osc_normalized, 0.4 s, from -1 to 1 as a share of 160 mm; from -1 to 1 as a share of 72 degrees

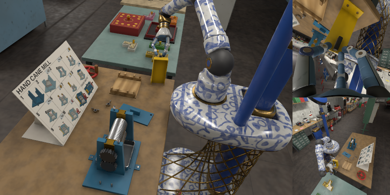R 318 -287 173, -13 75 -65, -99 -17 0, 21, tips 0 -36 146, 9 5 147, -9 5 147. Base. Camera 247 861 807, 9 -76 -65, -98 -19 8

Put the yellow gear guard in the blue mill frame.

[-0.020, 0.120, -0.114, 0.000, 0.000, 0.000, 0.70, 0.000, 0.000, 0.000, 0.000, 0.000, 0.000, 0.000, 0.000, 0.000, 0.000, 0.000, 0.000]
